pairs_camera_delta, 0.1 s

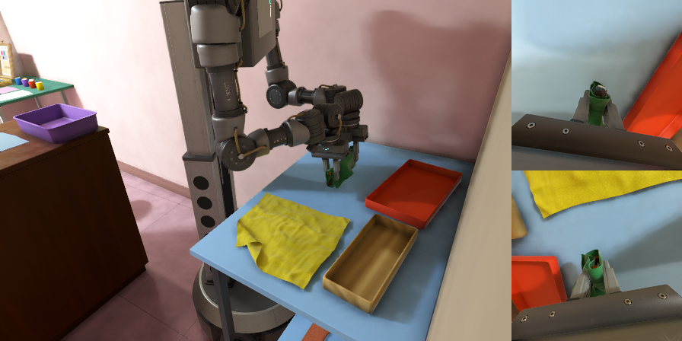R 254 17 1051, 18 89 42, -81 -11 58, 20. L 349 -47 1156, 18 89 41, 80 11 -59, 22. Base. Camera 623, -7 -87 -49

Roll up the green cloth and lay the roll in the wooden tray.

R: position x=-1 y=-1 z=+1 rotation rx=+0.0 ry=-0.4 rz=+0.1 grip=-20 | L: position x=+1 y=-1 z=-1 rotation rx=-0.2 ry=-0.6 rz=-0.6 grip=-8 | base forward=+0 left=+0 turn_left=-0.7
